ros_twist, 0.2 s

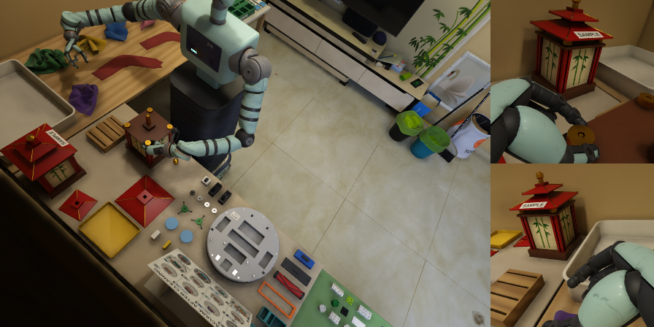R 358 -491 209, -4 81 -58, 100 5 0, 27, tips 13 12 104, 13 67 105, 5 37 62. L 444 39 187, -27 -76 -59, -95 33 1, 8, tips 16 -23 104, 19 -51 105, 5 -37 58. Base. Camera 893 618 1320, -51 -15 -85, -59 77 22

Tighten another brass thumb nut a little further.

right_twist: {linear: {x: 0.000, y: -0.002, z: -0.001}, angular: {x: 0.00, y: 0.00, z: 0.00}}
right_gripper: {position: 0.027}
right_thumb: {thumb_x: 0.000, thumb_y: 0.000, thumb_z: 0.000}
right_index: {index_x: 0.000, index_y: 0.000, index_z: 0.000}
right_middle: {middle_x: 0.000, middle_y: 0.000, middle_z: 0.000}
left_twist: {linear: {x: 0.002, y: -0.004, z: 0.001}, angular: {x: -0.04, y: 0.00, z: -0.95}}
left_gripper: {position: 0.000}
left_thumb: {thumb_x: 0.004, thumb_y: -0.009, thumb_z: -0.006}
left_index: {index_x: -0.001, index_y: 0.004, index_z: -0.001}
left_middle: {middle_x: 0.000, middle_y: 0.000, middle_z: -0.008}
cmd_vel: {linear: {x: 0.000, y: 0.000}, angular: {z: 0.00}}
